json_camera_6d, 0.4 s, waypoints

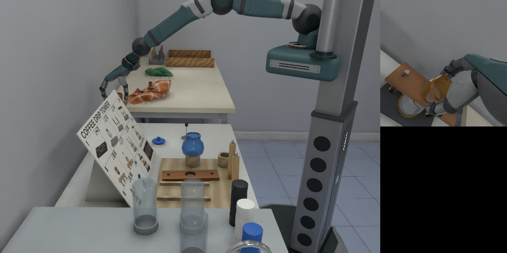R -312 -124 1386, -2 93 37, -100 -2 0, 67, tips 15 6 124, 24 88 125, 6 88 125. Base. Camera 600, 2 -93 -37
{"arm": {"position": [-0.312, -0.124, 1.386], "rotation": [-0.009, 0.371, -0.928, -1.000, -0.020, 0.002], "gripper": 0.067, "thumb": [0.015, 0.006, 0.124], "index": [0.024, 0.088, 0.125], "middle": [0.006, 0.088, 0.125]}, "base": [0.000, 0.000, 0.000]}

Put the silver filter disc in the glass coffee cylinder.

{"arm": {"position": [-0.289, -0.163, 1.372], "rotation": [-0.009, 0.372, -0.928, -1.000, -0.020, 0.002], "gripper": 0.067, "thumb": [0.015, 0.005, 0.124], "index": [0.024, 0.087, 0.125], "middle": [0.006, 0.088, 0.125]}, "base": [0.000, 0.000, 0.000]}
